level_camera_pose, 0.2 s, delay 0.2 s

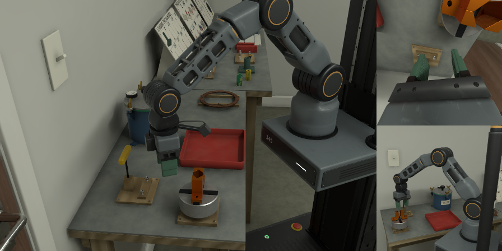R -75 557 803, 0 100 0, 26 0 -97, 50. Base. Camera 679, -2 48 87, 100 4 0
R481639451500600500526500403050 B500500500

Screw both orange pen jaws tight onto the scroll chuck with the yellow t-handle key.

R474652453500600500488500401050
